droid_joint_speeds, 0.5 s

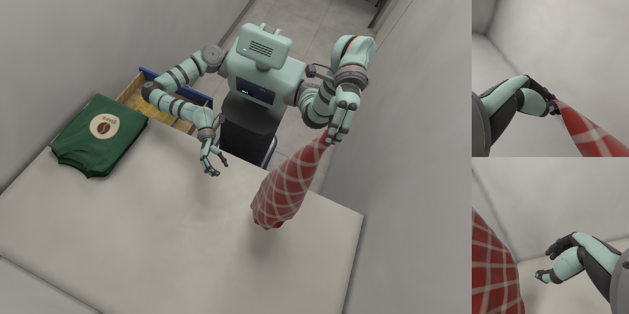R joints 90 49 -50 114 42 -62 148, 596 47 1086, 29 90 -31, 95 -23 20, 34, tips 13 16 105, 18 62 105, 3 62 105. L joints 136 36 2 52 34 -105 38, 613 268 1487, 76 14 -64, -63 -11 -77, 0, tips 15 -38 103, 18 -44 106, 4 -32 102. Torso joints 134. Base. Camera 937 171 1898, -44 -11 -89, -42 90 10

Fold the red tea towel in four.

[-0.02, 0.01, 0.01, 0.02, -0.03, 0.01, 0.01, 0.58, 0.000, 0.000, 0.000, 0.000, 0.000, 0.000, 0.000, 0.000, 0.000, -0.05, 0.00, 0.08, 0.10, 0.11, -0.04, -0.05, 1.00, 0.000, 0.000, 0.000, 0.000, 0.000, 0.000, 0.000, 0.000, 0.000, 0.000, 0.000, 0.000, 0.000]
